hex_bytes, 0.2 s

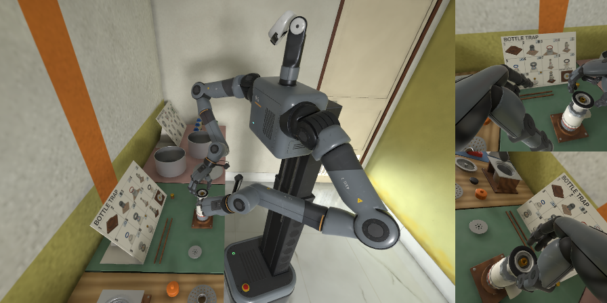R -101 716 747, 3 100 -2, -84 1 -54, 56, tips 16 10 123, 27 82 124, 6 83 125, -13 40 67. L -43 642 580, -7 82 57, 99 -1 14, 69, tips 17 13 122, 29 -101 125, 6 -44 75, -13 -40 66. Base. Camera 930, 2 54 84, 100 -4 0

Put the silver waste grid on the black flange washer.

7FD8007B480180E8006AD8008008008008008008008008008008008007D27DF8327E37AD8304FC7FE7BC8077FC820804800800800800800800800800800
